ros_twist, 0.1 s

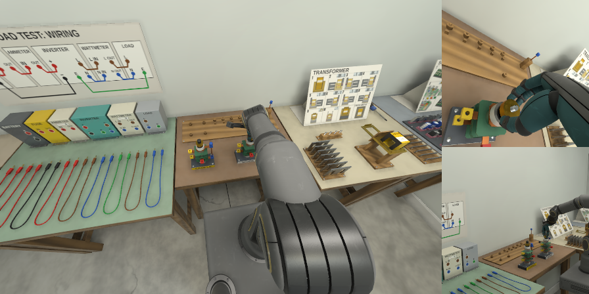R 406 -53 147, 0 1 -100, 82 -57 -1, 23, tips 13 22 104, 20 58 105, 5 59 105. Base. Head -10 52. Camera 14 146 613, 61 -11 -79, -17 -99 0

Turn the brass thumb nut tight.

twist: {linear: {x: 0.003, y: 0.002, z: -0.012}, angular: {x: 0.03, y: 0.06, z: -2.13}}
gripper: {position: 0.009}
thumb: {thumb_x: 0.000, thumb_y: 0.000, thumb_z: 0.000}
index: {index_x: 0.000, index_y: 0.000, index_z: 0.000}
middle: {middle_x: 0.000, middle_y: 0.000, middle_z: 0.000}
cmd_vel: {linear: {x: 0.000, y: 0.000}, angular: {z: 0.00}}
head: {pan: 0.00, tilt: 0.00}
